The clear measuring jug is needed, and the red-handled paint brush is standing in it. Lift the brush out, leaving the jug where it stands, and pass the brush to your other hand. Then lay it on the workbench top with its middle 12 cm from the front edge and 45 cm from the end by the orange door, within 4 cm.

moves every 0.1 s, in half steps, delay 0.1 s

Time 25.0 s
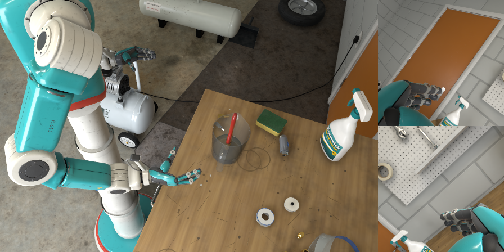C557 R499670338572490569570511429063t510492581i514569582m503570583r492570580l481569568e427636322 L468671418573489433434512426064t510508581i514431582m503430583r492430580l481431568e395642426

hold
R502498504500498500500
R512496516502494499500
R529490537508486498500
R547480562511474499500
R559468585513464498500
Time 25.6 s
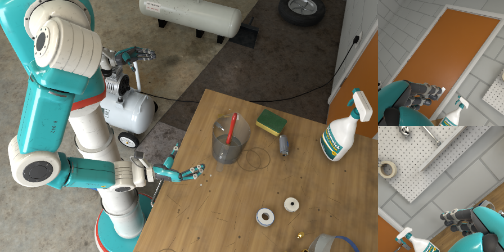C557 R503668344566486574575513435063t510492581i514569582m503570583r492570580l481569568e432638321 L468671418573489433434513426064t510508581i514431582m503430583r492430580l481431568e396642426

R564454605512456497500
R562442619508448498500
R552430626499444498500
R538424626489442496500
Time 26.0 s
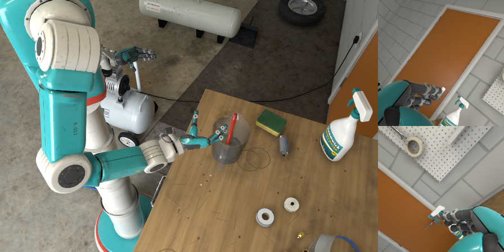C557 R516658367537480591593515466063t510492581i514569582m503570583r492570580l481569568e448641319 L468671418573489433434512426064t510508581i514431582m503430583r492430580l481431568e396642426

R524422615479444497500
R512426599469450495500
R501436577459458493500
R497446550451470490500e592442485
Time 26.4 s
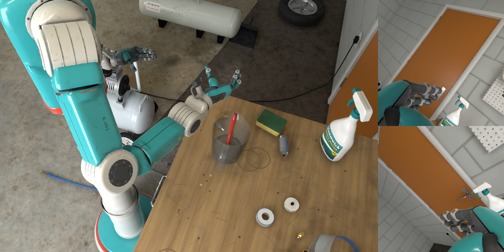C557 R521642391499497600600510501063t510492581i514569582m503570583r492570580l481569568e470635317 L469671418573489433434512426064t510508581i514431582m503430583r492430580l481431568e395642426

R500456524447484487500e579430480
R510462497447500486500e566424480
R516466477450510484500e549422477
R521470461455520484500e533426477
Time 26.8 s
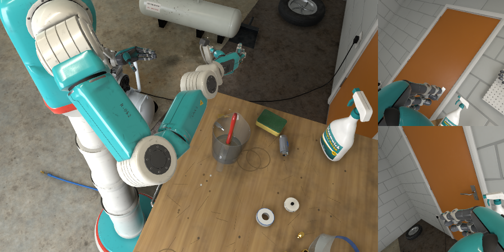C557 R522634394493536593600503507063t510492581i514569582m503570583r492570580l481569568e484620312 L469671418573489433434512426064t510508581i514431582m503430583r492430580l481431568e395642426

R523470451461526483500e518434478
R522468445468528484500e508440479
R519470447473528486500e499454480
R515474453481526489500e497462484
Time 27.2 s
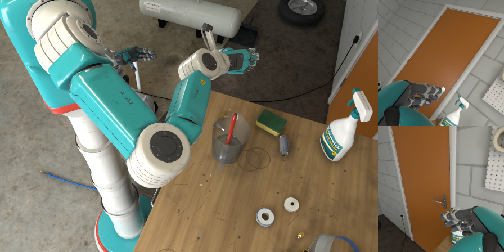C557 R528629383515559579599491488063t510492581i514569582m503570583r492570580l481569568e486607307 L469671418573489433434512426064t510508581i514431582m503430583r492430580l481431568e395642426

R510478464489520490500
R506484475492514493500
R501492488
hold
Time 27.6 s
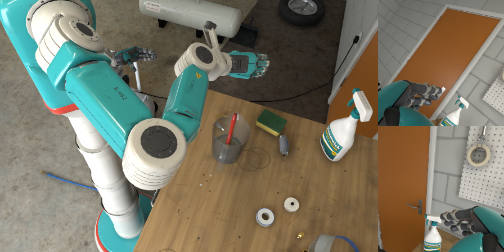C557 R531625375529564571596484476063t510492581i514569582m503570583r492570580l481569568e485603305 L469671418573489433434512426064t510508581i514431582m503430583r492430580l481431568e395642426

hold
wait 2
R494498501
R492498502
hold
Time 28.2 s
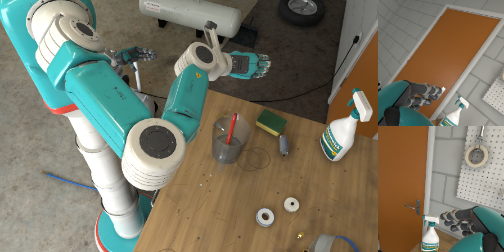C557 R531625375529564571596484476063t510492581i514569582m503570583r492570580l481569568e485603305 L469671418573489433434512426064t510508581i514431582m503430583r492430580l481431568e395642426

hold
hold
L496500502
R496506500 L496506502
R496514500e501520502 L496514502e503514505
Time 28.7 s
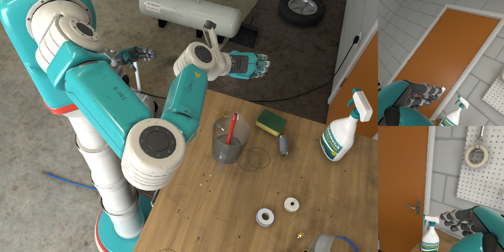C557 R531625375528564571596484476063t510492581i514569582m503570583r492570580l481569568e485603305 L469672418573489433434512426064t510508581i514431582m503430583r492430580l481431568e396642426

R496522502e501534502 L497524499e499526507
R496530502e501542502 L498532501e499534507
R496538502e500546500 L496538502e501538506
R496546500e498552501 L496546502e504542505
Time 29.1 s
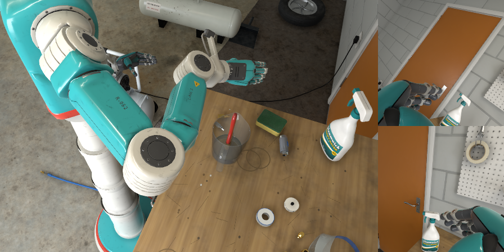C557 R531632375528564571596484476063t510492581i514569582m503570583r492570580l481569568e485611305 L469679418573489433434512426064t510508581i514431582m503430583r492430580l481431568e396649427

R496552500e499554503 L498554501e511546504
R496548502e501550502 L498548501e506544504
R498544501e501548502 L496544500e502542504
R497540499e501548502 L496542500e502542504
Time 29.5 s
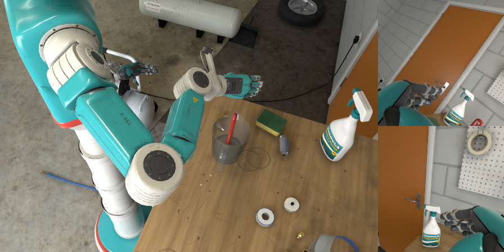C557 R531643375528564571596484476063t510492581i514569582m503570583r492570580l481569568e485622305 L468689418573489433434512426064t510508581i514431582m503430583r492430580l481431568e397659428

R496540500e501548502 L498542501e501542502
R496542502e501548502 L498542501e501542502
R496540502e501546502 L498540501e499542503
R496540500e501546502 L498540501e500542504
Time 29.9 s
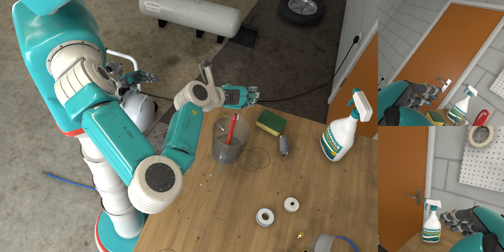C557 R531652376528564571596484476063t510492581i514569582m503570583r492570580l481569568e484632305 L469699418573489433434512426064t510508581i514431582m503430583r492430580l481431568e397668429

R497542499e501548502 L496542502e502542504
R498540501e501548502 L496542500e501542502
R496540502e501548502 L497542499e501542502
R496544500e501548502 L498544501e504542503
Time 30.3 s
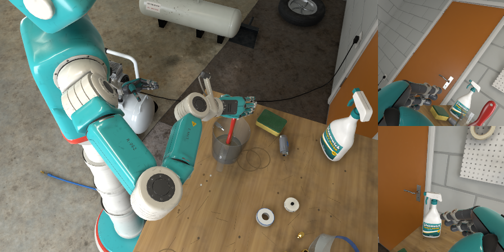C557 R531661375529564571596484476063t510492581i514569582m503570583r492570580l481569568e484642305 L468708418573489433434512426064t510508581i514431582m503430583r492430580l481431568e397677429

R496542500e501546502 L496542502e502542504
R496540502e501546502 L496540502e501542502
R496540502e501548502 L498542501e501542502
R497542499e501548502 L498542501e502542504
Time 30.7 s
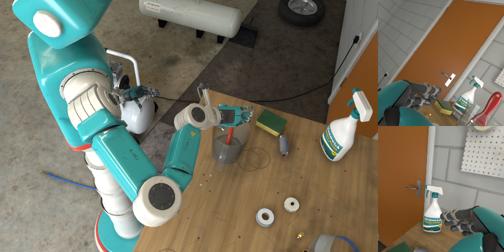C557 R531671376529564571596484476063t510492581i514569582m503570583r492570580l481569568e484652305 L469717418573489433434512426064t510508581i514431582m503430583r492430580l481431568e398686430

R497540499e501548502 L497540499e500542504
R498542501e501548502 L497542499e501542502
R496542502e501548502 L496544502e503542501
R496540500e501548502 L498542501e504542503
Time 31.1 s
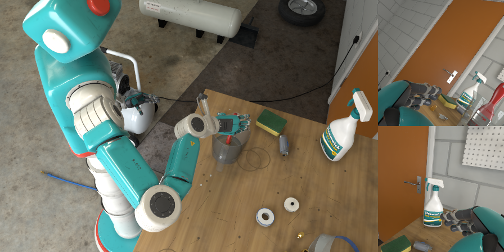C557 R531680376529564571596484476063t510492581i514569582m503570583r492570580l481569568e484663305 L468727418573489433434512426064t510508581i514431582m503430583r492430580l481431568e398696430

R497540499e501548502 L498540501e502542504
R498542501e499550503 L498542501e502542504
R496540502e499552503 L498540501e502540504
R496534500e499548503 L497534499e498538505
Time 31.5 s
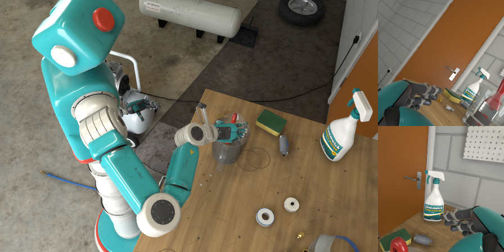C557 R531689376529564571596484476063t510492581i514569582m503570583r492570580l481569568e484673306 L469736418573489433434512426064t510508581i514431582m503430583r492430580l481431568e398705431

R497526499e501542502 L496526500e492534506
R497516499e501534502 L496518502e495524504
Re499522503 L498508501e502510504
hold
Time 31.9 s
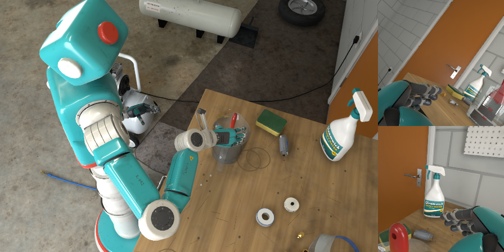C557 R531693375529564571596484476063t510492581i514569582m503570583r492570580l481569568e483680306 L469740418573489433434512426064t510508581i514431582m503430583r492430580l481431568e397710432

hold
hold
R501512520500502500500t500502501i500498501m500498500r500498500l500498501
R505524538t500512501i500488501m500488500r500488500l500491504
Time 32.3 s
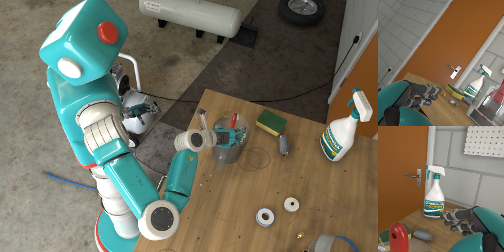C557 R531694377529564571596484475063t510493581i514569582m503569583r492570580l481568568e484683308 L468740418573489433434512426064t510508581i514431582m503430583r492430580l481431568e397709432

R509530547t500508501i500492501m500499500r500494500l500496502
R511532546t500514501i500494501m500497500r500495500l500496502
R507530539t500501499i500500499m500495499r500496500l500497501
R507524528t500501499i500499499m500495500
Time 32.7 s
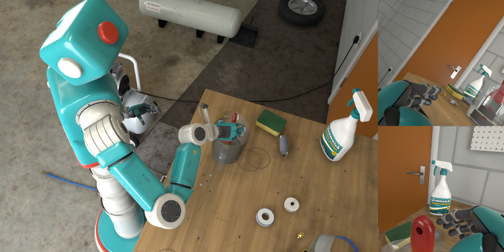C557 R534701386529564571596484475045t510506583i514560584m503562583r492560580l481561571e486694318 L469740418573489433434512426064t510508581i514431582m503430583r492430580l481431568e397709432

R502514514m500495500
Rt500509499i500497500m500497500
Rt500500501i500498500m500498500l501499501
Rt500498500i500499500
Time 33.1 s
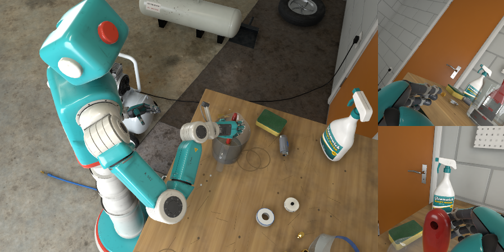C557 R534703388529564571596484475039t510508582i514557583m503557583r492558580l482560572e487695320 L468740418573489433434512426064t510508581i514431582m503430583r492430580l481431568e397709432

Rl500499500
hold
R499498498l500501500
Rl500500501
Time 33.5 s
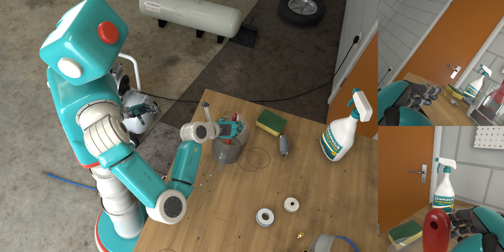C557 R534703388529564571596484475043t510504582i514557583m503557583r492558580l482559572e487695320 L468740418573489433434512426064t510508581i514431582m503430583r492430580l481431568e397709432

R499498498l500501500
hold
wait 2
R501500502t500506500i500495500m500495500r500495500l500495500
R504500503
